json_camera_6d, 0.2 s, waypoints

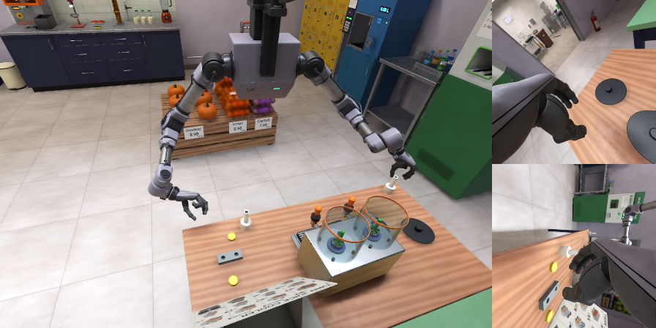R -214 231 1125, 47 88 -4, 77 -39 51, 36, tips 15 21 125, 23 72 125, 5 72 126, -11 40 66, -27 38 59. L 730 55 1176, -2 76 64, -99 -9 7, 44, tips 15 -17 124, 23 -77 125, 5 -77 125, -11 -40 66, -27 -38 60. Base. Camera 1038, 3 -77 -64
{"right": {"position": [-0.214, 0.231, 1.125], "rotation": [-0.434, 0.268, 0.860, 0.768, -0.389, 0.509], "gripper": 0.036, "thumb": [0.015, 0.021, 0.125], "index": [0.023, 0.072, 0.125], "middle": [0.005, 0.072, 0.126], "ring": [-0.011, 0.040, 0.066], "little": [-0.027, 0.038, 0.059]}, "left": {"position": [0.730, 0.055, 1.176], "rotation": [-0.112, 0.639, -0.761, -0.993, -0.091, 0.071], "gripper": 0.044, "thumb": [0.015, -0.017, 0.124], "index": [0.023, -0.077, 0.125], "middle": [0.005, -0.077, 0.125], "ring": [-0.011, -0.040, 0.066], "little": [-0.027, -0.038, 0.060]}, "base": [0.000, 0.000, 0.000]}

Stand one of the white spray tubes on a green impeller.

{"right": {"position": [-0.214, 0.231, 1.124], "rotation": [-0.434, 0.268, 0.860, 0.768, -0.388, 0.509], "gripper": 0.036, "thumb": [0.015, 0.021, 0.125], "index": [0.023, 0.073, 0.126], "middle": [0.005, 0.072, 0.126], "ring": [-0.011, 0.040, 0.066], "little": [-0.027, 0.038, 0.059]}, "left": {"position": [0.767, 0.049, 1.234], "rotation": [-0.043, 0.644, -0.764, -0.999, -0.046, 0.017], "gripper": 0.044, "thumb": [0.015, -0.018, 0.124], "index": [0.023, -0.076, 0.125], "middle": [0.005, -0.076, 0.125], "ring": [-0.012, -0.040, 0.066], "little": [-0.027, -0.038, 0.059]}, "base": [0.000, 0.000, 0.000]}
